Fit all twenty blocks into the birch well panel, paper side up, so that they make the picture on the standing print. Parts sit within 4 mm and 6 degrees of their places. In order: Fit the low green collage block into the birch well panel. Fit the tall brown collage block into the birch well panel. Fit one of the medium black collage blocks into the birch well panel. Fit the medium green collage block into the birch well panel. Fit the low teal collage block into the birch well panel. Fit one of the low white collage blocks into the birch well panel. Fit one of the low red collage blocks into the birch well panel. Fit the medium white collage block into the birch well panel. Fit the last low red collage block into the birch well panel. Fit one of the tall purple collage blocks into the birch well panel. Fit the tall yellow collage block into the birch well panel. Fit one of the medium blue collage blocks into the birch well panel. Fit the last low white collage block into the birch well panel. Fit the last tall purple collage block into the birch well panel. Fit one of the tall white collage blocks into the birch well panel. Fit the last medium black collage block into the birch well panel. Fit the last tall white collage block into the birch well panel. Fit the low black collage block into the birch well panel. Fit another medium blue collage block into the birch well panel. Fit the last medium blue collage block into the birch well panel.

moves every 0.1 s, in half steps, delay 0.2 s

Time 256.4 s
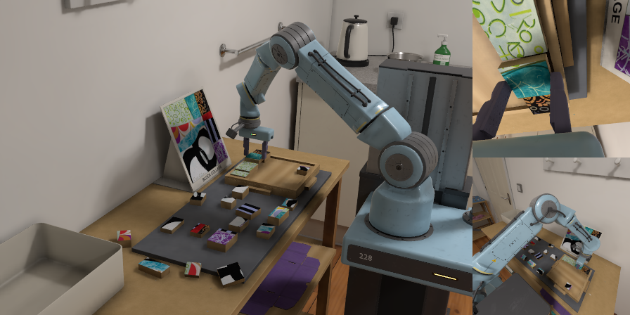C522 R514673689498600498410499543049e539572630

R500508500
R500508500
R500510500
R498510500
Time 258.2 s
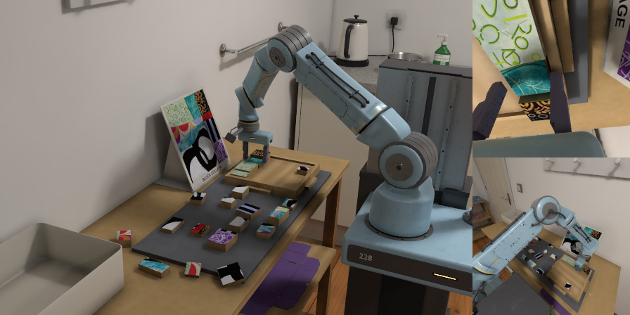C522 R513675689499600499410500543056e538573630

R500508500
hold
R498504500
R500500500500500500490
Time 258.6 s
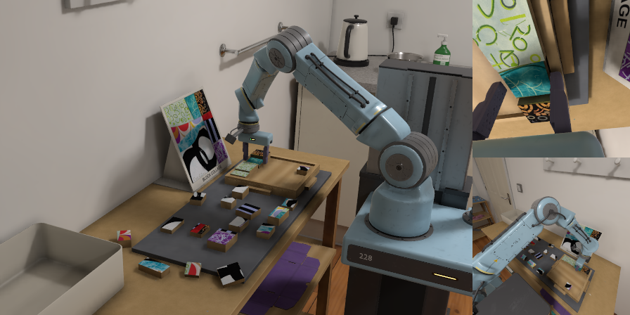C522 R513676689499600499410500543056e537574630

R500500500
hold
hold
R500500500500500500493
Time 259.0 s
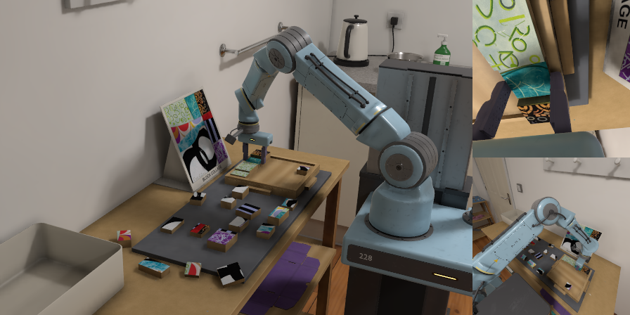C522 R513676689499600499410500543050e537574630

hold
hold
hold
R500500500500500500510
R500500500500500500506
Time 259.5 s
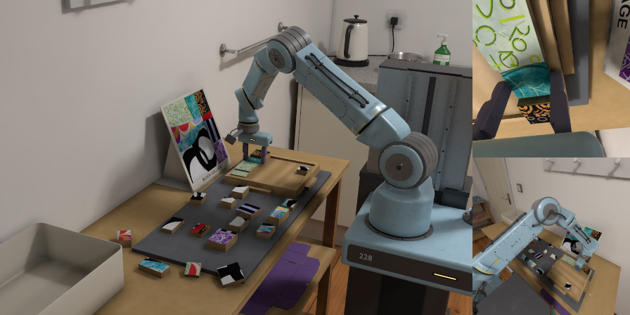C522 R513676689499600499410500543049e537574630

hold
hold
R498498500
R498496500
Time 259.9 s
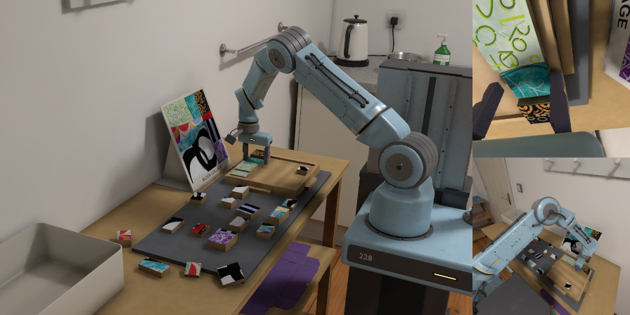C522 R513676689499600499410500543059e537574630

R498486500
R498472500
R488466482
R472470452
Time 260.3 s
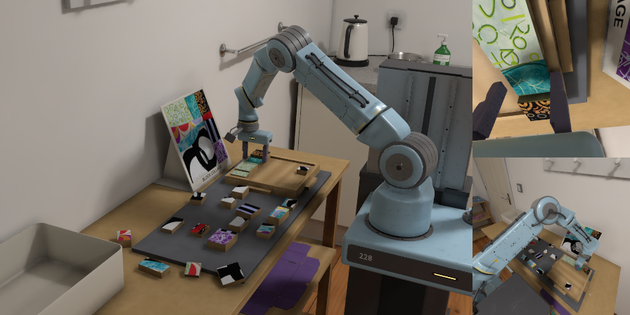C522 R513673689499600499410500543055e538573629

R455480422500500500484
R445492402
R441500393
R441502391
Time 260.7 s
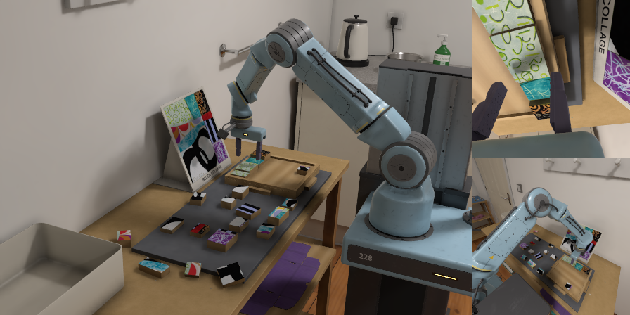C522 R504669674499600499410500543048e535567617

R443500391
R441500391
R439500389498498500500
R439502389
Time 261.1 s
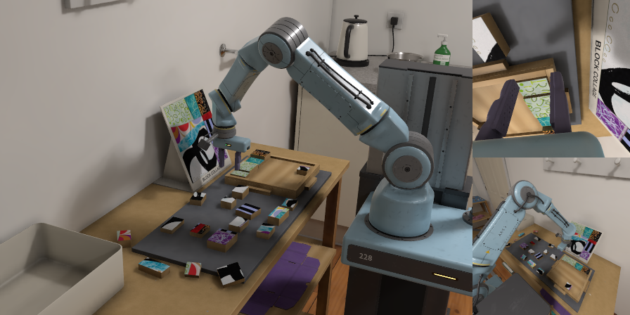C522 R492669650499600499410500543039e529565600

R441502389500498500500
R441502391e487504434
R441500393
R441500391
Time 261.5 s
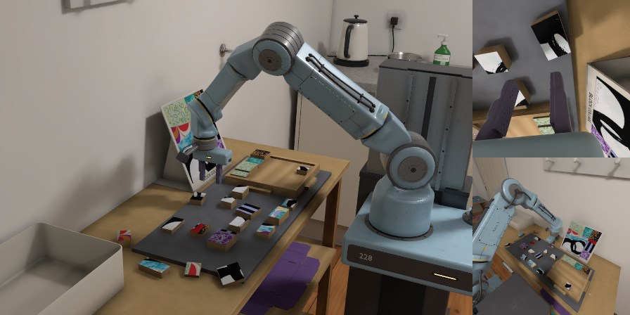C522 R479669626500600498409501542039e526565585

R441502389500498500500
R441502393
R447510408
R457524426
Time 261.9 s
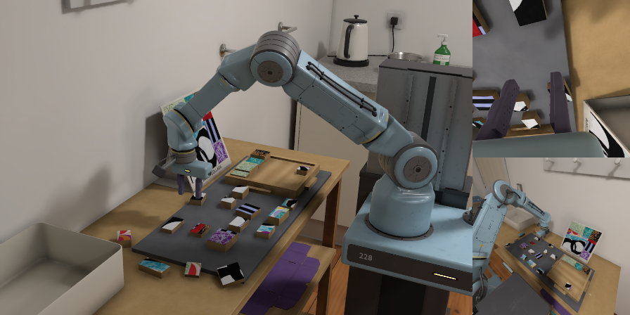C522 R468669605500600499409501541039e524568573

R470534452
R486532476
R496522492
R500510498
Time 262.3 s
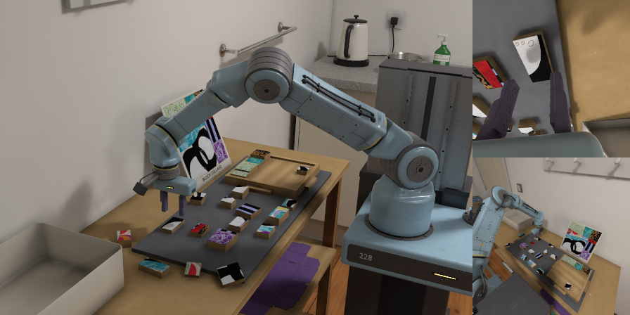C522 R460675591501600498409501541039e520576563

hold
hold
R500512500498500502500
R500522500
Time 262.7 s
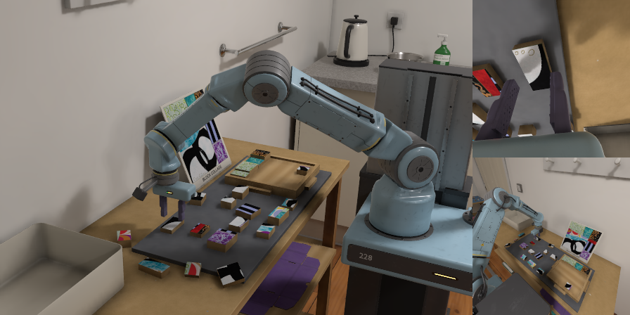C522 R460677590500600498409501541039e519577563

R500522500
R500516500
R500510500
R500504500500500500489
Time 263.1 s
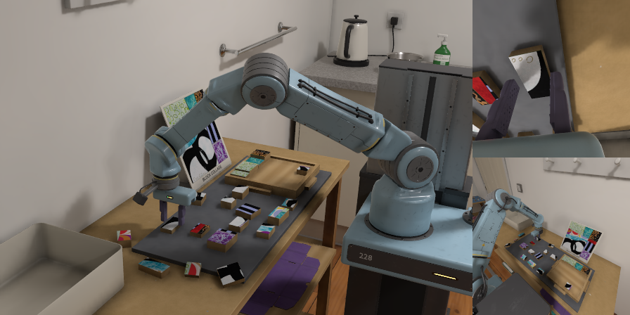C522 R460681590500600498409501541039e518579564

hold
hold
hold
hold
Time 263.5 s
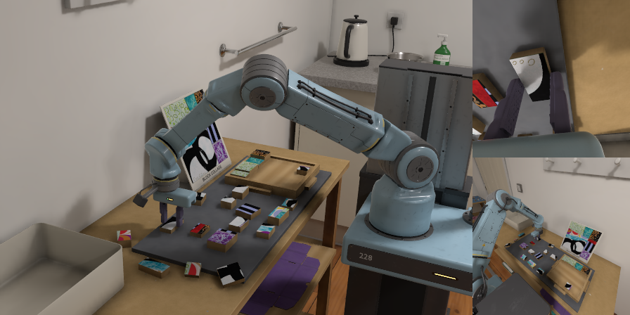C522 R460681590500600497409501541033e518579564

hold
R500500500500500500490
hold
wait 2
R500498500
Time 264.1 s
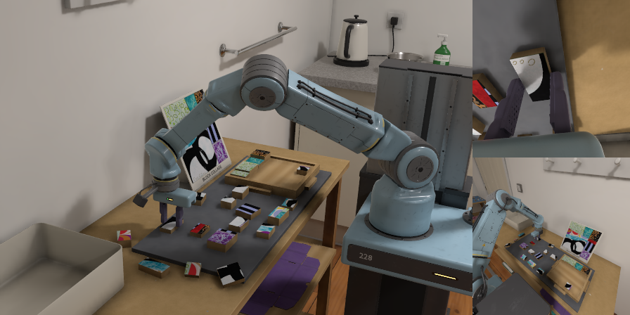C522 R460681590500600497409501541032e518579564

R500484500
R502468502500498500500
R514450510500492500500
R532442520500482500500
R562456541500464500500
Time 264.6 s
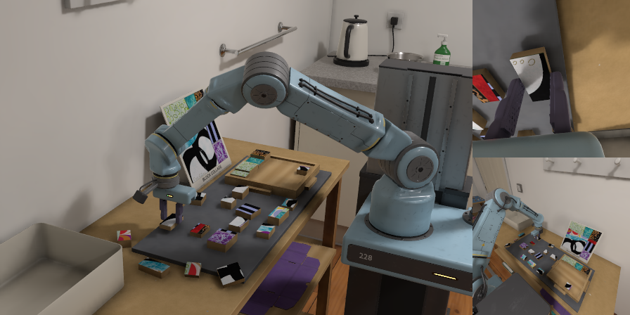C522 R460677591499600498408501540032e520574564

R587480559500448500500
R599494569500438500500
R605498571502436500500
R603498567502438498500
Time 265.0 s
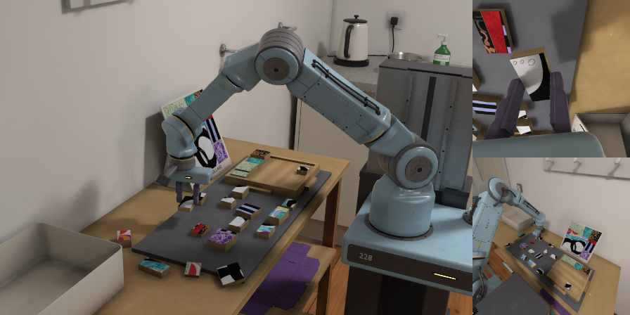C522 R475669601499600497401499510032e529561575

R603498567502436498500
R603500569500436498500
R603500569500436500500
R605500569500436500500
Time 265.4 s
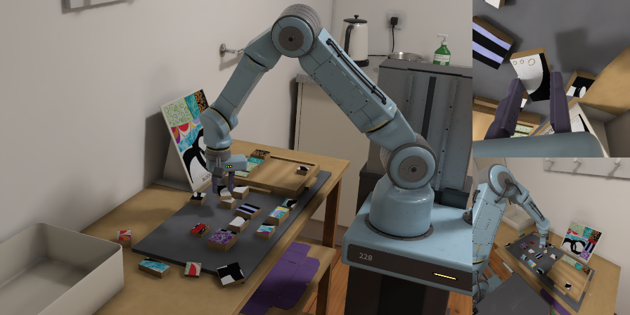C522 R497669616499600499407499463032e540551591

R603498567502436500500
R599500567502440498500
R599502565500446498500
R586506555500460500500
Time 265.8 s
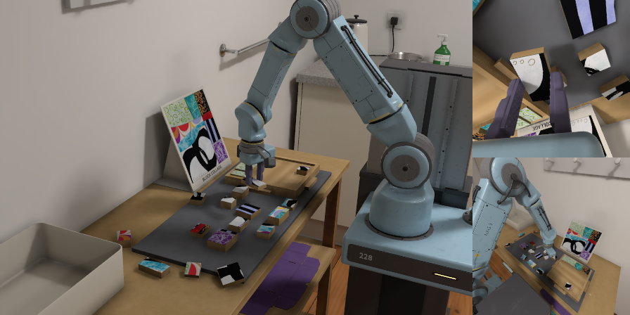C522 R520668631499600499435499424032e553546608

R568510541500478500500
R544516526
R524520514500498500500
R508514506
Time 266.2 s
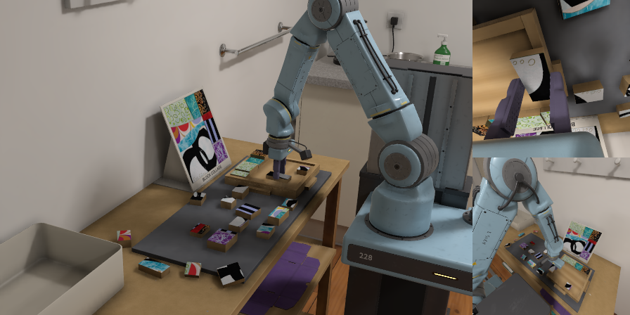C522 R537670642499600499456499410032e561545618

hold
R500500500
hold
hold
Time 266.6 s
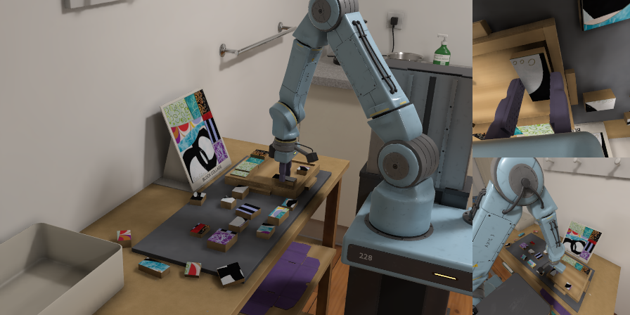C522 R539672643499600499457499410032e561546620

R500504500
R502506498500498500500
R502508498
R500506500
R500506500
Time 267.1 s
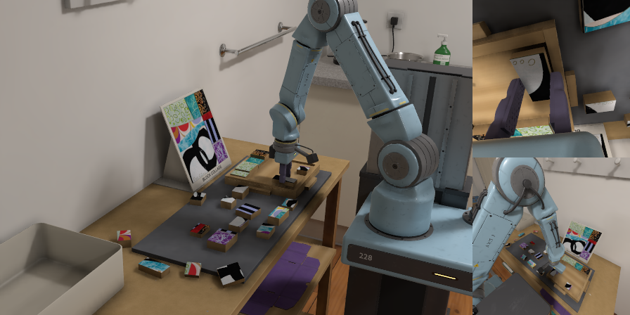C522 R539674643499600499457499410032e561547621

R500508500
R502508496
R502508494
R502506496
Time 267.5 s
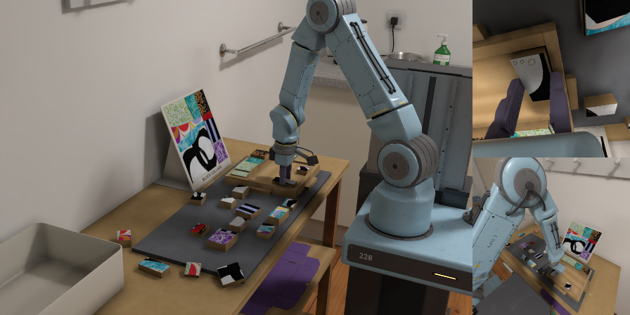C522 R539675643499600499457498410032e560548622

R500506498
hold
hold
R500500500500500500500
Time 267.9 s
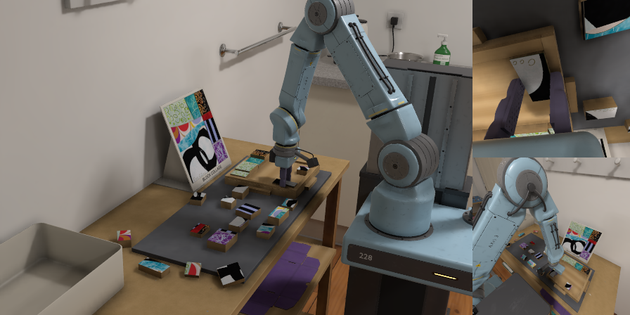C522 R539676642499600499457499410032e559548622

hold
hold
hold
R500500500500500500510
R500500500500500500506
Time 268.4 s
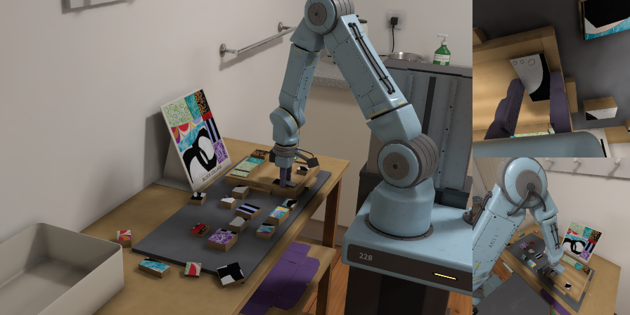C522 R539676642499600499457499410032e559548622

hold
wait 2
R500500498
R498498496
R498484496
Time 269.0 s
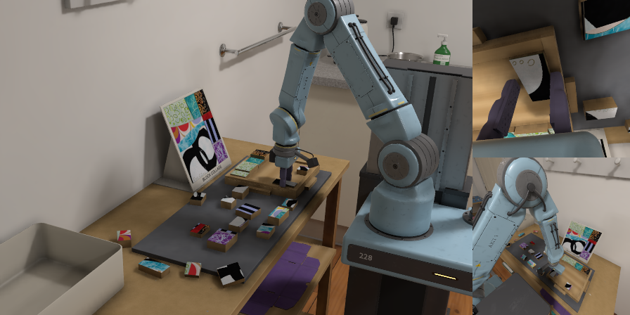C522 R539676642499600499457499410038e559548622

R496468496
R478466478
R452476452500500500519
R431488427
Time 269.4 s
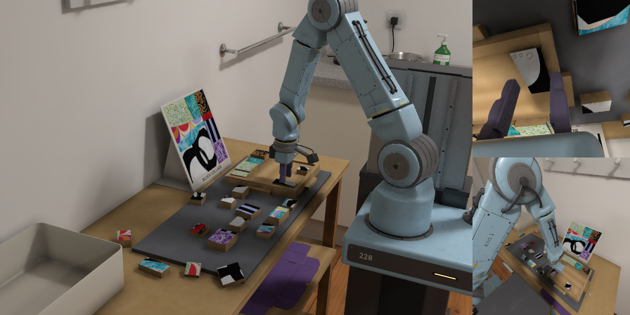C522 R537671640499600499457499410038e561545617

R421496413
R415500407
R413500405
R415500407
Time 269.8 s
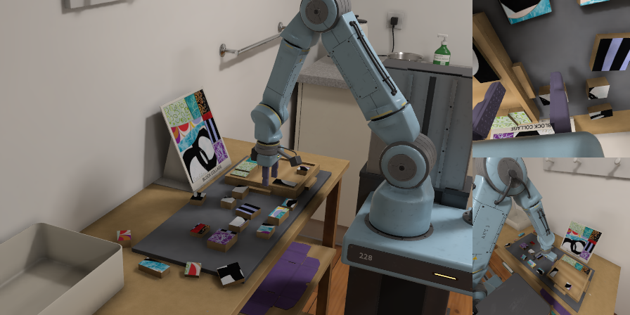C522 R521669622500600499457499410057e551545602

R415500407
R415500407
R415500407
R415502407
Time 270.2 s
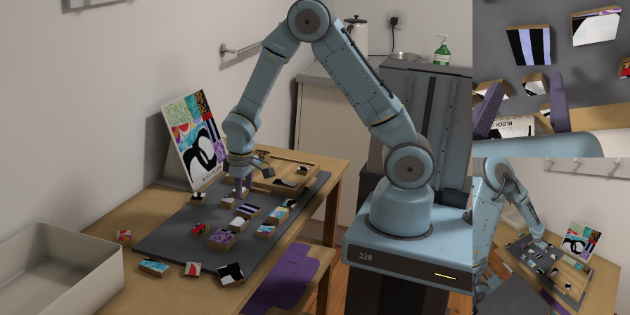C522 R502669601500600499457499410057e542548587

R415502409
R427512421
R441526437
R462532462
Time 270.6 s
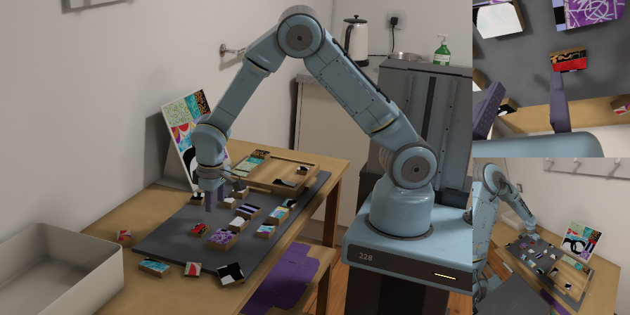C522 R486669584500600499457499410057e537553576

R482532482
R496522496
hold
hold
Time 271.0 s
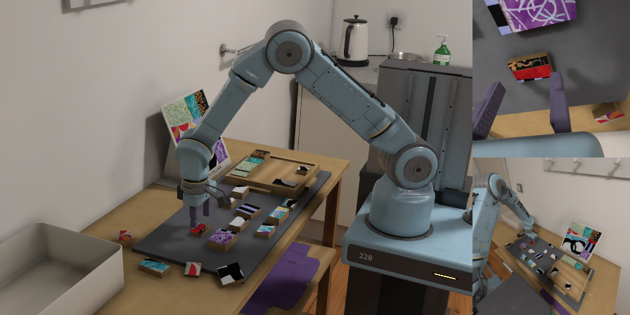C522 R480676576500600499457499410057e529561570

hold
R500510500
R500520500
R500522500
R500516500
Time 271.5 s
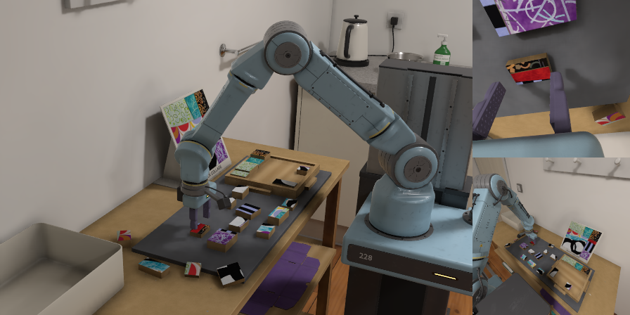C522 R480678576500600499457499410057e528562570

hold
R500504500500500500488
hold
hold
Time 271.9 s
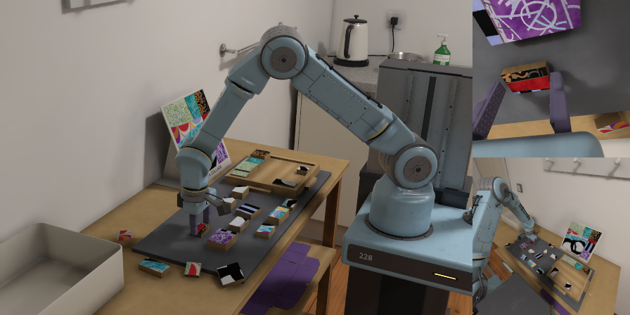C522 R480681576500600499457499410057e527564570

hold
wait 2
R500500500500500500490
hold
hold
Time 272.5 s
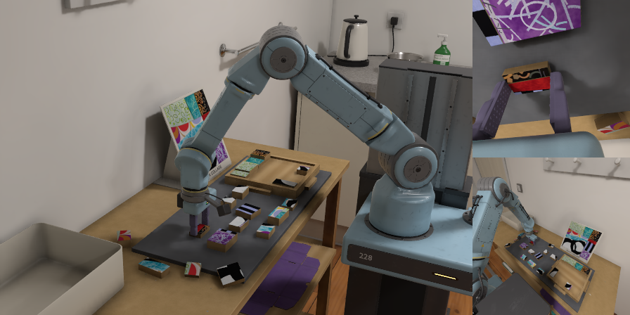C522 R480681576500600499457499410050e527564570

hold
R500498500
R500484500
R500466502
